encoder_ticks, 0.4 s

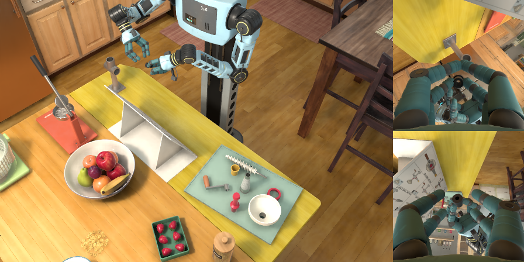R joints -3 41 9 136 -93 92 45, 358 -163 233, 14 70 -70, -99 11 -9, 40, tips 19 -28 131, 19 28 131, -19 28 131, -19 -28 131. L joints 0 -1 -33 131 -153 83 20, 374 -81 205, 32 -74 -58, 82 -9 57, 0, tips 19 8 126, 19 -2 123, -19 -14 130, -19 14 130. Torso joints 856. Base. Camera 1306 873 1360, -51 -38 -77, -60 80 1
2017,2520,2148,3600,985,3089,2557,40,19,-28,131,19,28,131,-19,28,131,-19,-28,131,2043,2042,1673,3541,302,2991,2276,0,19,8,126,19,-2,123,-19,-14,130,-19,14,130,856,0,0,2048

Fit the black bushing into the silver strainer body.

2017,2520,2148,3598,985,3090,2556,41,19,-28,131,19,28,131,-19,29,131,-19,-29,131,2044,2041,1672,3539,301,2990,2276,18,19,17,130,19,-17,129,-19,-11,129,-19,11,129,856,1,-9,2048
